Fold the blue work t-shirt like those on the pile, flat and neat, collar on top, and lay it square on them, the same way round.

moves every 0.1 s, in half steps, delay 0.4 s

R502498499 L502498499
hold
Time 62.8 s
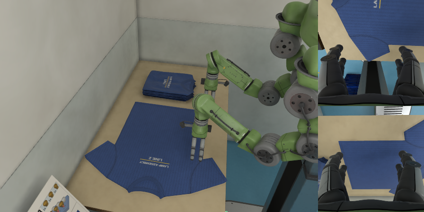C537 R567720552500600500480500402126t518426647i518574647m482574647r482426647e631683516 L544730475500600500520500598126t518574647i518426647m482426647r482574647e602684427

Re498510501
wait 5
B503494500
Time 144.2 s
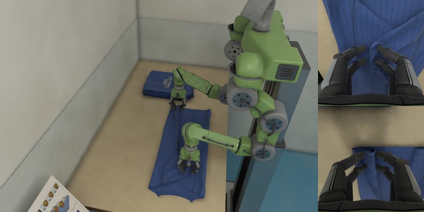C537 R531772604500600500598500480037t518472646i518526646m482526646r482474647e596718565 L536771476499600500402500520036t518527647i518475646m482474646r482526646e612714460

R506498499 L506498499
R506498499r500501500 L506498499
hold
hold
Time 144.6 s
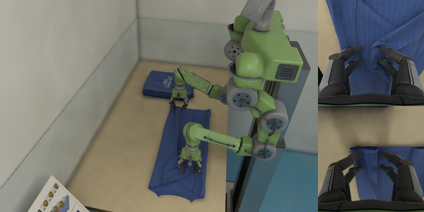C537 R532772604500600500598500479041t518472646i518529646m482529646r482471646e597718564 L538771476500600500402500520041t518528647i518472646m482472646r482529646e613713459

R502500499
hold
hold
hold
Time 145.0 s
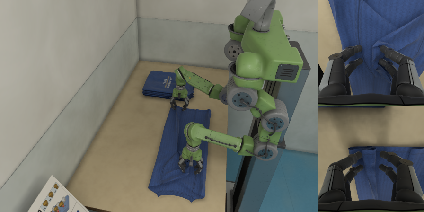C537 R533772604500600500598500480040t518472646i518528646m482528646r482472646e598718564 L539770476500600500402500520040t518528647i518472646m482472646r482528647e614713459

R500490500 L500492500
R500482500 L500484500
R500472500 L500476500e496504502
R502464499 L498468501e493510503
R502456499 L494460502e488510503
R500450500 L494456502
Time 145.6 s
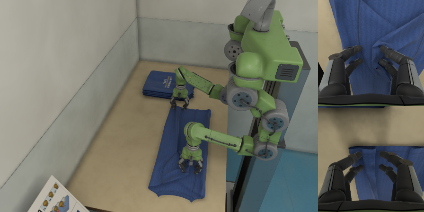C537 R533771604500600500598500480040t518472646i518528646m482528646r482472646e598717564 L539769476499600500402500520040t518528647i518472646m482472646r482528647e614713459

R502454499 L496460500
R502462499 L496466502
R500470500 L498474501
R500478500 L498482501
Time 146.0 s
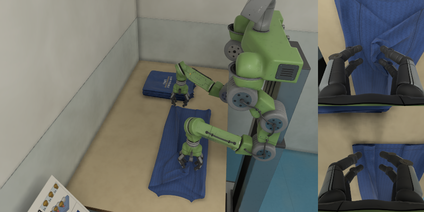C537 R533761604500600500598500480040t518472646i518528646m482528646r482472646e597714564 L538760476499600500402499520040t518528647i518472646m482472646r482528647e611714460

L500490500
hold
hold
R502498499
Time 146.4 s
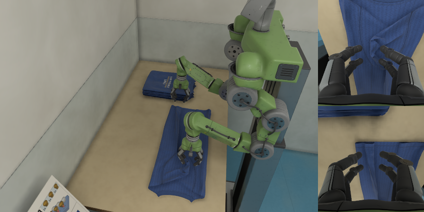C537 R533754604500600501598500479040t518472646i518528646m482528646r482472646e597711564 L537755477499600500402500520040t518528647i518472646m482472646r482528647e610712460

hold
R500498500
R499490498e500492500 L500490500e501492502
R499474498e500474500 L500472500e501474502
R502458499e502460499 L500458500e501460502
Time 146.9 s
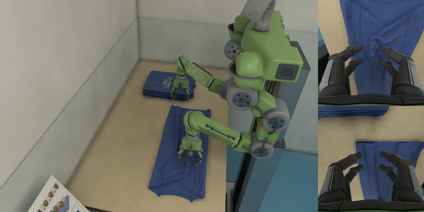C537 R533754604500600500598500480040t518472646i518528646m482528646r482472646e597710565 L537754477500600500402500520040t518528647i518472646m482472646r482528647e610712460

R502454499e500456500 L502454499e501456502
R502458499e500458500 L502458499e503458501
R500470500e500468500 L500470500e503468501
R500486500e502484499
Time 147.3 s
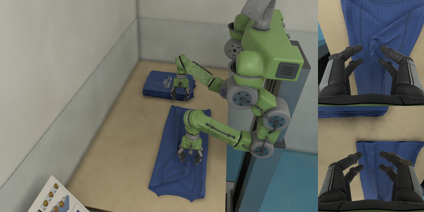C537 R533749604500600500598500480040t518472646i518528646m482528646r482472646e596705565 L537750477500600500402500520040t518528647i518472646m482472646r482528647e609706460

L500498500
hold
hold
hold
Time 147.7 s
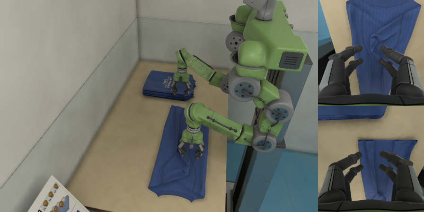C537 R533742604500600500598500480040t518472646i518528646m482528646r482472646e597698565 L537742477500600500402500520040t518528647i518472646m482472646r482528647e609700460

hold
Re498512501 Le500498500
hold
R498512501499500498500 L496510502500500496500
R496530500499500492500 L488528503498500490500
R494542496497500488500 L485540504498500486500
